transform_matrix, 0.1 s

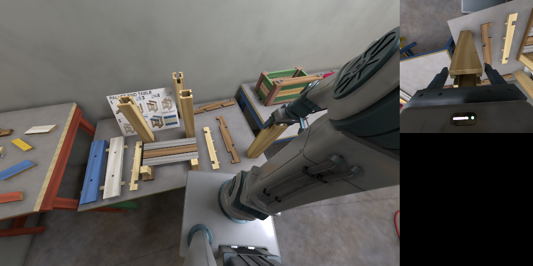R 358 -171 326, 21 2 -98, -12 99 0, 88. Base. Camera -8 154 819, 53 3 -85, 5 -100 0
matrix: -0.972 -0.118 0.206 0.358 -0.116 0.993 0.021 -0.171 -0.207 -0.003 -0.978 0.326; gripper: 0.088
base: 0.000 0.000 0.000

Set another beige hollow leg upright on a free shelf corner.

matrix: -0.971 -0.118 0.206 0.358 -0.117 0.993 0.021 -0.171 -0.207 -0.004 -0.978 0.327; gripper: 0.048
